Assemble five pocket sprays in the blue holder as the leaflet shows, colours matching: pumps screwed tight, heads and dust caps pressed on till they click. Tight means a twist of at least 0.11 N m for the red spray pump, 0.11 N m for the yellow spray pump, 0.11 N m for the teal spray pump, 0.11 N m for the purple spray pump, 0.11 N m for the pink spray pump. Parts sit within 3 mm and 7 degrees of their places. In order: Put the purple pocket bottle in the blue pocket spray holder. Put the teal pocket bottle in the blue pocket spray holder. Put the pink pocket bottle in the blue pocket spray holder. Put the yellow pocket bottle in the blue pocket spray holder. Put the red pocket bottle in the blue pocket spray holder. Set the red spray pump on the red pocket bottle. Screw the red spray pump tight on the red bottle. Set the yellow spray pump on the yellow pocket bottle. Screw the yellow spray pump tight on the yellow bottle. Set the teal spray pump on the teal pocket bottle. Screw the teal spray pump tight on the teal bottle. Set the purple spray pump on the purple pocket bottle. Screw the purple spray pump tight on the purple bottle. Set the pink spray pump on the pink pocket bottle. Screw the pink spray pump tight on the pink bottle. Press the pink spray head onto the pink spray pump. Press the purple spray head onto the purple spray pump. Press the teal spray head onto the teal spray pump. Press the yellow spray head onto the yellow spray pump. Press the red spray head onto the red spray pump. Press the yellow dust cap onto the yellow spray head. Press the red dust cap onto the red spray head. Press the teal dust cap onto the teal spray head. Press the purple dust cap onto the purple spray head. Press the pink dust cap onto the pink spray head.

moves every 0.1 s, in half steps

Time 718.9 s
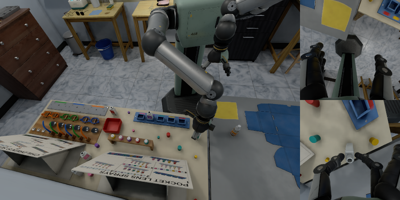C553 R545688328500600501562499579024t500477645i523602629m500519646r477602629e499586379 L572648395500600499400500495126t500576645i523426647m500426647r477426647e642550403

Rt500504500m500495500
Rt500504500m500495500
Rt500502500m500499500
Rt500504499i500499501m500493498r500499501
Rt500508497i500496504m500486494r500496504
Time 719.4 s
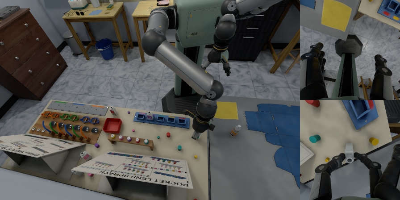C553 R545688328500600501562499579019t500480645i523602630m500516647r477602630e499586379 L572648395500600499400500495126t500576645i523426647m500426647r477426647e642550403

Rt500512495i500494505m500480491r500494505
Ri500494505m500482492r500494505
R501488503t500513495i500494505m500482492r500494505
R501478503t500512496i500493505r500493505
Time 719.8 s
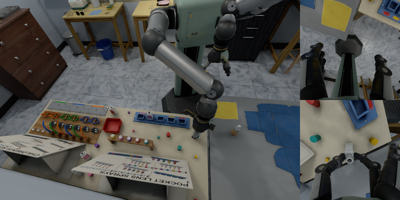C553 R545687328500600501562499579017t500481644i523595635m500515646r477595635e499585379 L572648395500600499400500495126t500576645i523426647m500426647r477426647e642550403

R499470502
R499466502i500494504r500494504
R501474503i500493504r500493504
R501484503
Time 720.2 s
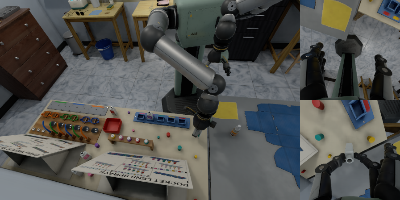C553 R545681328500600501562499579017t500481644i523587641m500515646r477587641e498582380 L572648395500600499400500495126t500576645i523426647m500426647r477426647e642550403

Ri500495503r500495503
Ri500495503r500495503
R501498503
hold
R500496504
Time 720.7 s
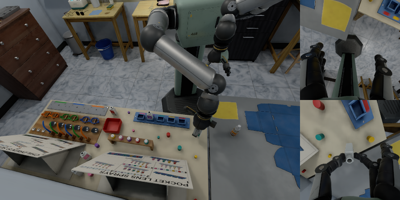C553 R545681328500600501562499579017t500481644i523581644m500515646r477581644e498581380 L572648395500600499400500495126t500576645i523426647m500426647r477426647e642550403

R490490508499496502500
R475484517499494502500
R451480533500488500500e447476517
R428480547501480498500e422470527
